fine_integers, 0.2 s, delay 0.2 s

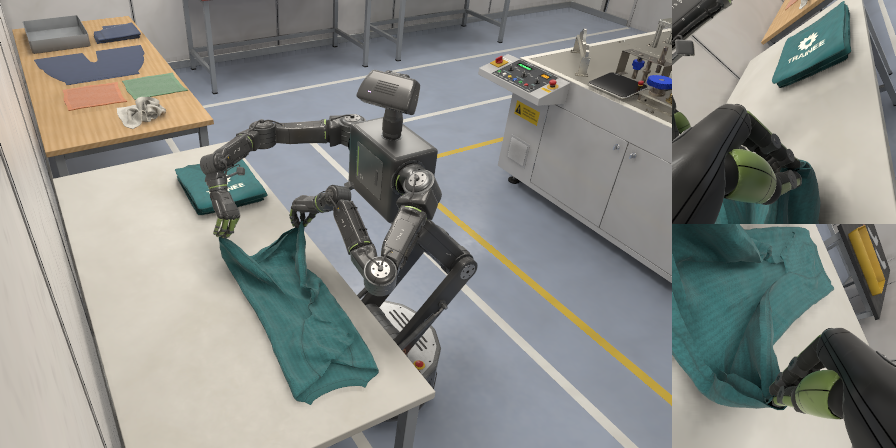R 580 -78 148, 27 0 -96, -26 96 -7, 0, tips 12 44 125, 20 50 125, 5 53 126, -13 47 122, -28 49 109. L 330 -28 146, 12 -21 -97, -44 86 -25, 0, tips 16 -36 126, 22 -50 126, 4 -51 126, -13 -47 122, -27 -49 109. Base. Camera 988 1420 1274, -39 -72 -58, -89 46 2
57950,-7792,14803,-3945,28392,-497,0,1188,4368,12514,2005,4985,12540,453,5340,12563,-1295,4687,12203,-2772,4870,10946,33031,-2850,14592,-7186,29682,-3665,0,1584,-3631,12564,2210,-4981,12552,361,-5147,12636,-1278,-4688,12181,-2714,-4932,10943,0,0,0

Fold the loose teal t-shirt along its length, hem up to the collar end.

60227,-5665,17606,-3685,27731,-588,0,1721,6975,11461,1949,3740,11985,493,4505,12193,-1293,4727,12200,-2760,4948,10945,31444,-2929,17619,-5928,30389,-2533,0,1736,-5881,11675,2032,-3847,12070,441,-4432,12254,-1272,-4741,12169,-2749,-4970,10940,3,-3,-2
